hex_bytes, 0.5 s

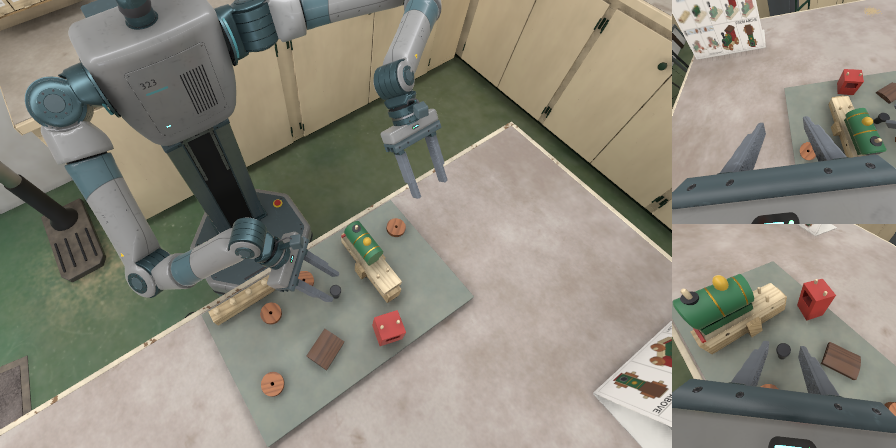R -40 920 311, 64 76 -15, -23 0 -97, 56. L 204 785 516, 37 75 -55, -83 0 -55, 71. Base. Camera 1008, -2 88 47, 100 3 0

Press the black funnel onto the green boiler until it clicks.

7877FB96A7F07FD81890480080080080080080072A800800800
